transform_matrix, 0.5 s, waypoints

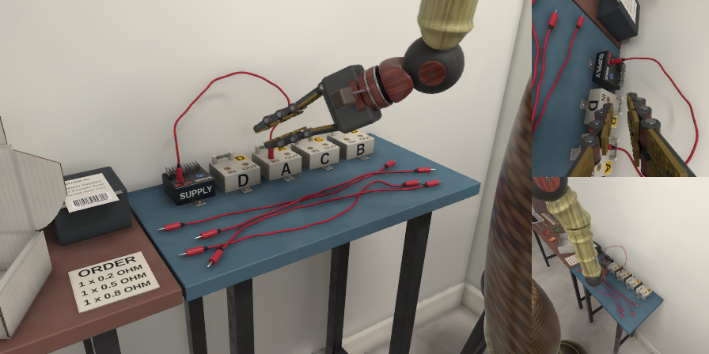R 596 -6 889, 78 39 -49, 51 4 86, 19. Camera 29 509 1179, 67 -59 -44, -66 -75 -1
matrix: -0.353 0.513 0.783 0.596 0.921 0.043 0.388 -0.006 0.166 0.858 -0.487 0.889; gripper: 0.019

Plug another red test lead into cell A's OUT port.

matrix: -0.787 0.254 0.562 0.589 0.544 0.716 0.438 0.040 -0.291 0.650 -0.702 0.888
